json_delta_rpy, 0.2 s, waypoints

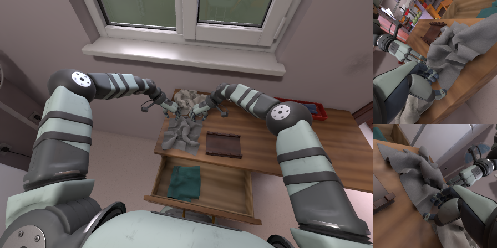R 567 27 824, -1 -1 -100, -20 98 0, 30, tips 13 18 104, 18 60 105, 3 61 105, -11 61 102. L 557 164 824, 0 1 -100, 0 100 1, 30, tips 13 -18 104, 18 -61 105, 3 -60 105, -10 -61 102. Base. Head 10 55. Camera 127 14 1413, 56 10 -82, 17 -98 0

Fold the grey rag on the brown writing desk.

{"right": {"position": {"x": 0.3, "y": 0.9, "z": -7.0}, "rotation": {"roll": 0.1, "pitch": 0.0, "yaw": -0.1}, "thumb": {"thumb_x": 0.0, "thumb_y": -0.1, "thumb_z": -0.1}, "index": {"index_x": 0.0, "index_y": 0.6, "index_z": -0.1}, "middle": {"middle_x": 0.0, "middle_y": 0.5, "middle_z": 0.0}, "ring": {"ring_x": 0.0, "ring_y": 0.5, "ring_z": 0.0}}, "left": {"position": {"x": 1.1, "y": -0.4, "z": -6.6}, "rotation": {"roll": -0.1, "pitch": -0.2, "yaw": 0.4}, "thumb": {"thumb_x": 0.2, "thumb_y": 0.6, "thumb_z": 0.0}, "index": {"index_x": 0.0, "index_y": -0.1, "index_z": 0.0}, "middle": {"middle_x": 0.0, "middle_y": -0.3, "middle_z": 0.0}, "ring": {"ring_x": 0.0, "ring_y": -0.5, "ring_z": 0.0}}, "base": {"forward": -0.3, "left": -0.2, "turn_left": 0.0}}
